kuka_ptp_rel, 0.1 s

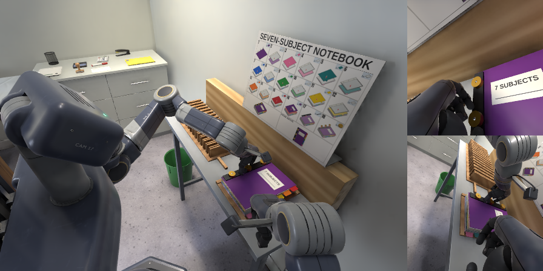R joints 53 84 -43 113 104 -98 0, 368 -147 115, 0 0 -100, 46 89 0, 19, tips 17 24 106, 17 70 108, 6 44 74, -10 41 66, -21 39 60. L joints 23 108 -88 94 71 -93 93, 523 75 43, 0 -1 -100, -93 -38 0, 18, tips 17 -23 106, 17 -70 108, 6 -43 74, -10 -40 65, -21 -39 59. Torso joints 340. Base. Camera 133 -320 594, 37 71 -60, 88 -47 -1

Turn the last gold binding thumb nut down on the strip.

R: PTP_REL {A1 -0.03, A2 0.05, A3 0.00, A4 0.03, A5 0.00, A6 0.01, A7 0.07}
R: GRIP(18.4)
L: PTP_REL {A1 -0.14, A2 -0.01, A3 -0.18, A4 -0.05, A5 -0.05, A6 -0.42, A7 1.01}
